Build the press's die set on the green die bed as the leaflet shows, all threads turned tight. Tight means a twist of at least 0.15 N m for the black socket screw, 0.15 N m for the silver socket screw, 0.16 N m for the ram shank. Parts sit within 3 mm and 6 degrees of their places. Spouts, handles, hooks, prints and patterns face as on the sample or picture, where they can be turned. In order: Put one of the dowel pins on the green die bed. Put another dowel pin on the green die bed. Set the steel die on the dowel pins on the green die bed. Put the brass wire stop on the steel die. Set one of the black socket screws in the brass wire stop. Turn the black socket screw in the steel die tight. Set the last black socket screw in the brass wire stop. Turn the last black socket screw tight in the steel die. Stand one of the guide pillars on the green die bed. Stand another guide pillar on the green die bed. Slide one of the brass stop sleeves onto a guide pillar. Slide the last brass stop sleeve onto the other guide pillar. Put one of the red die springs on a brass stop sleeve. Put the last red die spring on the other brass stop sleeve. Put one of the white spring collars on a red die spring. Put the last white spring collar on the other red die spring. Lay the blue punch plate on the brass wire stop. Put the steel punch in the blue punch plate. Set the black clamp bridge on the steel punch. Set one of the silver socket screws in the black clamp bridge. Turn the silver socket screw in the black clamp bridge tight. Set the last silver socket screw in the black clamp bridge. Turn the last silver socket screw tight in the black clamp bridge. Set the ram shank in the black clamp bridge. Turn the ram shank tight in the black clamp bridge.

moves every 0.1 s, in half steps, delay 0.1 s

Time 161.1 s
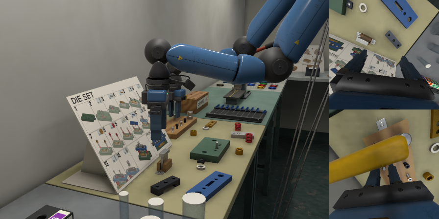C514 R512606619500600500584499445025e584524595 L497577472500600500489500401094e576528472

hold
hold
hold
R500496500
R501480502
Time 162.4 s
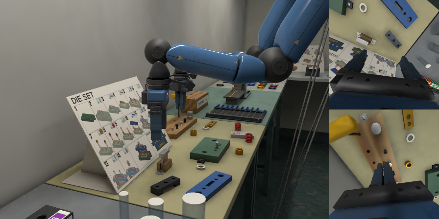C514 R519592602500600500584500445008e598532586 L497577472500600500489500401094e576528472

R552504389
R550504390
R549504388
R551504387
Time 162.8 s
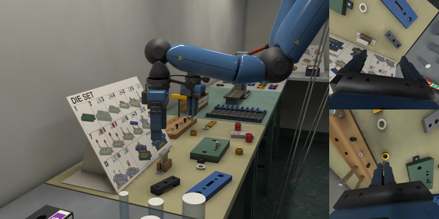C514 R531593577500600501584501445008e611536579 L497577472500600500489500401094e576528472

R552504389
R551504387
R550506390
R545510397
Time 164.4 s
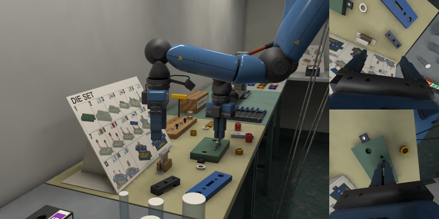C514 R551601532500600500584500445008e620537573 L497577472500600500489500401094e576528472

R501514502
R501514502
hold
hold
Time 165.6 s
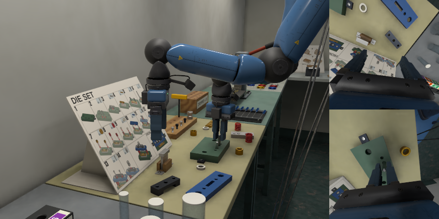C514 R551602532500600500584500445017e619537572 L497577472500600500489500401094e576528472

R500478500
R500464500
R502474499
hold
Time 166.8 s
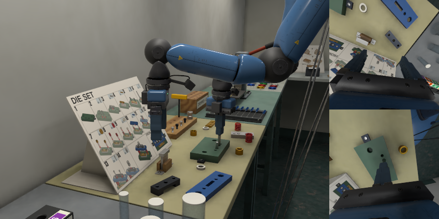C514 R551597532500600500584500445000e620537573 L497577472500600500489500401094e576528472

R503516501
R505522501
R505530504
R505534504
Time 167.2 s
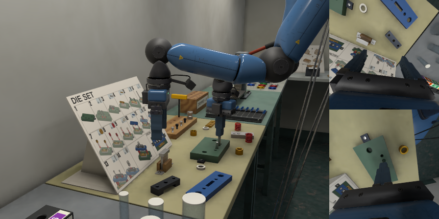C514 R551598532499600500584501445000e620537573 L497577472500600500489500401094e576528472

R505538504
R505544504
R506544506
R506540506
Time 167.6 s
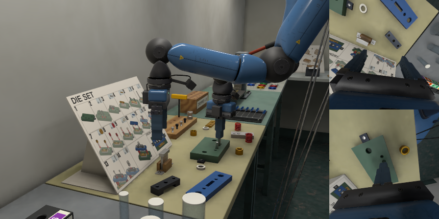C514 R551601532499600500584501445000e619537573 L497577472500600500489500401094e576528472

R508538505
R508536505
R508536505
hold
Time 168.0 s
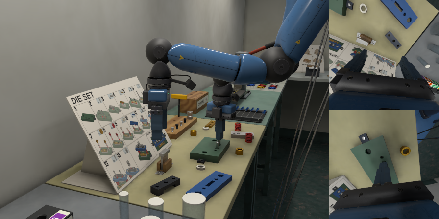C514 R551602532498600500584501445000e620537573 L498577472500600500489500401094e576528472

hold
R504520502
R501502502500504496540
R503480505499526498540
R507460512500550500540
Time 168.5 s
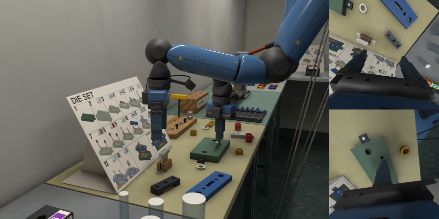C514 R551602532500600500583500444000e619537573 L497577472500600500489500401094e576528472

R523458530500568500540
R538470551500576500540
R550488570500578500540
R556502583500580500527
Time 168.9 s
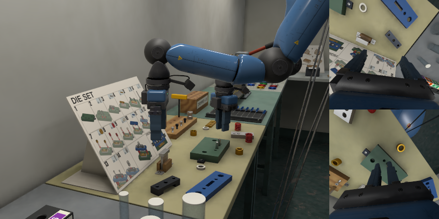C514 R555594539500600500548500412028e626538577 L497577472500600500489500401094e576528472

R559508588500580500500
R559510588500574500500
R560514587500546500500
R557518582502518499500
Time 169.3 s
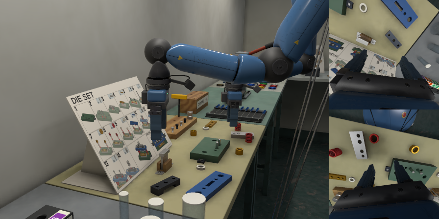C514 R568595558500600500489500401055e644537584 L497577472500600500489500401094e576528472

R546532568
R532544548
R519544528
R506536510
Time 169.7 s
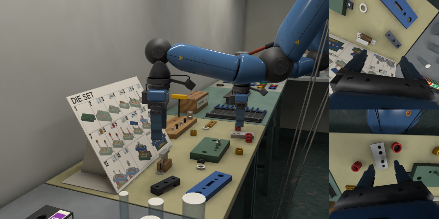C514 R579602573500600500481500402055e657534583 L497577472500600500489500401094e576528472

R499520503
R500506500
hold
hold
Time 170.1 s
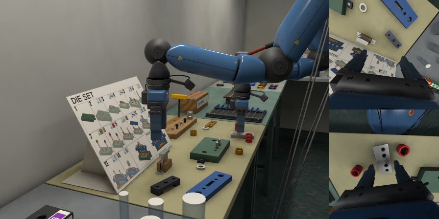C514 R579607574500600500481500402055e658534582 L497577472500600500489500401094e576528472

R500516500
R498530501
R498532501
R500526500498502501460
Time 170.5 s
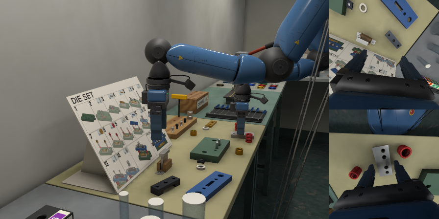C514 R579610574500600500482500402055e657534582 L497577472500600500489500401094e576528472

R502514499498502501460
R502504499500500500460
R503500501500500500460
R500500500500500500490
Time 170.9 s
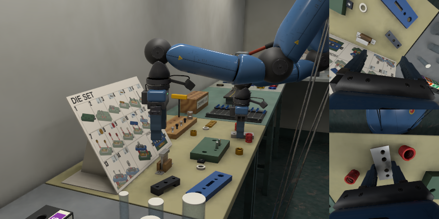C514 R579614574500600500481500402041e656535582 L497577472500600500489500401094e576528472

R500500500500500500490
R500496500500498500490
R496478498500486500500
R487454494500472500500
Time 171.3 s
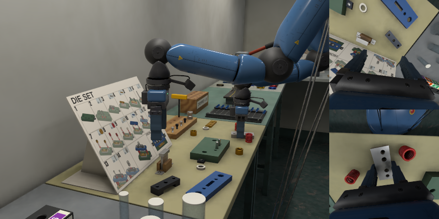C514 R579613574500600500483500401041e656535582 L497577472500600500489500401094e576528472

R464438480500460500500
R440430464500450500500
R428436443500444500500
R426452428500444500500
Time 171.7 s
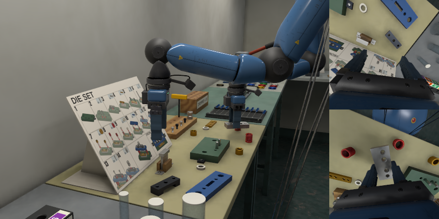C514 R570600569500600500516500401041e651536583 L497577472500600500489500401094e576528472

R432468412500444500500
R442480402500444500500
R453490395500446500500
R457496395498446501500
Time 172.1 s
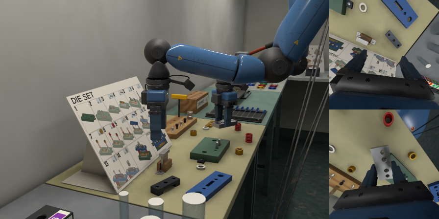C514 R556594548500600501557500418041e632538580 L497577472500600500489500401094e576528472

R462504404498444501500
R469514418500446500500
R479522447500452500500
R490526476500460500500
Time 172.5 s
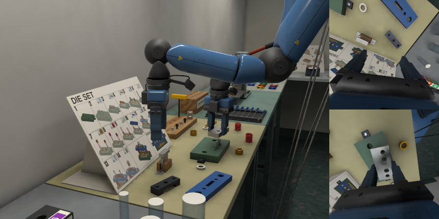C514 R548597528500600501585500448041e617537571 L497577472500600500489500401094e576528472

R496516493498478501500
R500502500498494501500
hold
hold
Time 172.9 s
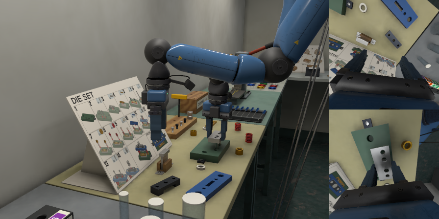C514 R547600527500600500592500461041e615536569 L497577472500600500489500401094e576528472

R500498500
R500502500
R500508500
R500512500
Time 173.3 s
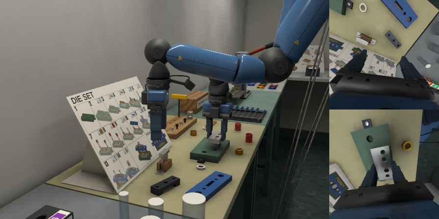C514 R547601527500600500592500461041e615536569 L497577472500600500489500401094e576528472

R501518502
R501526502
R501530502
R501532502
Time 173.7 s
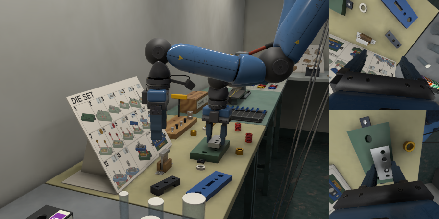C514 R547605526500600500592500460041e614536569 L497577472500600500489500401094e576528472

R501524502
hold
hold
R501512502502502499514
hold
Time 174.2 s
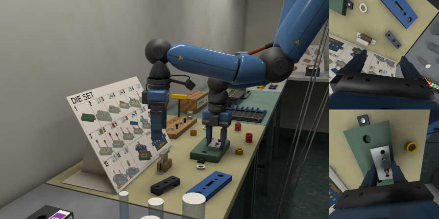C514 R547607527500600500592500461041e614536569 L497577472500600500489500401094e576528472

hold
hold
hold
R498504501
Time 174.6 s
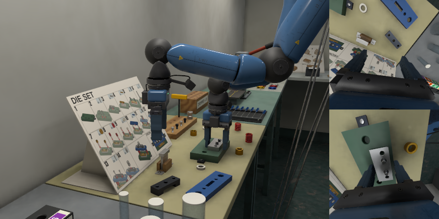C514 R547608527500600500592500460054e614536568 L497577472500600500489500401094e576528472

R498500501500500500496
R498476501
R500450504
R504446521
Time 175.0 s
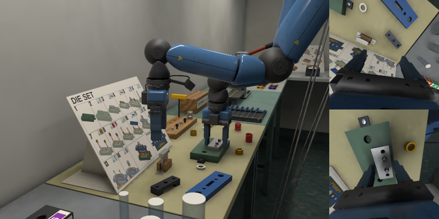C514 R547605527500600500592500460053e614536569 L497577472500600500489500401094e576528472

R505454544
R509474572
R510494597
R510508609
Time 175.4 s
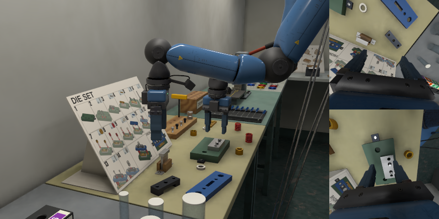C514 R548597539500600500592500460050e619537573 L497577472500600500489500401094e576528472

R509512611
R510514613
R510514613501502502500
R510514613
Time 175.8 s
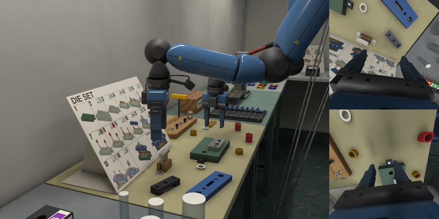C514 R550599564500600500592500460050e628538579 L497577472500600500489500401094e576528472

R510512613
R510514616
R509514614
R509514614
